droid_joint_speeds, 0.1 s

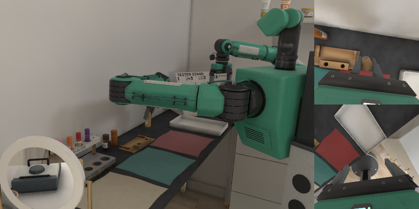R joints 107 37 -86 114 -72 97 -102, 486 -123 266, 0 0 -100, 0 -100 0, 110. L joints 91 41 -94 102 69 -85 89, 652 213 107, 32 14 -94, 44 -90 1, 29. Torso joints 544. Base. Camera -581 1009 567, 79 -55 -26, -56 -83 3

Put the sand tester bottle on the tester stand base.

[0.01, 0.00, 0.00, -0.01, 0.01, 0.01, -0.01, 0.00, 0.02, 0.57, 0.01, 0.49, -0.02, -0.03, 0.02, 1.00, -0.005, 0.000, 0.000, 0.00]
